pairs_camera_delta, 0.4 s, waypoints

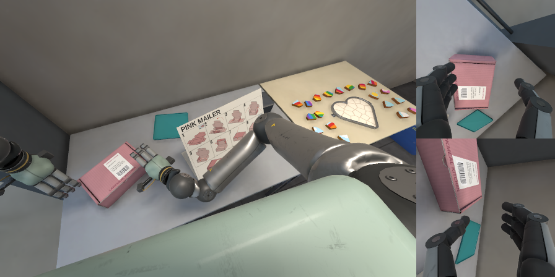R -253 76 627, -74 -30 60, -27 -69 -67, 59, tips 0 -39 145, 23 38 147, 0 38 147, -23 37 147. L -508 134 541, -11 48 87, -79 -57 21, 110, tips 0 65 145, 23 -63 146, 0 -63 147, -23 -63 147. Base. Head -17 56. Camera 733, 0 -55 -83

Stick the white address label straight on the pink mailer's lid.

R: position x=+0 y=+0 z=+1 grip=+1 thumb thumb_x=+0 thumb_y=+0 thumb_z=+0 index index_x=+0 index_y=+0 index_z=+0 middle middle_x=+0 middle_y=+0 middle_z=+0 | L: position x=-2 y=+3 z=-4 rotation rx=-0.4 ry=-0.1 rz=+0.1 grip=-1 thumb thumb_x=+0 thumb_y=+0 thumb_z=+0 index index_x=+0 index_y=+0 index_z=+0 middle middle_x=+0 middle_y=+0 middle_z=+0 ring ring_x=+0 ring_y=+0 ring_z=+0 | base forward=+0 left=+0 turn_left=+0.0 | head pan=+0.1 tilt=+0.0
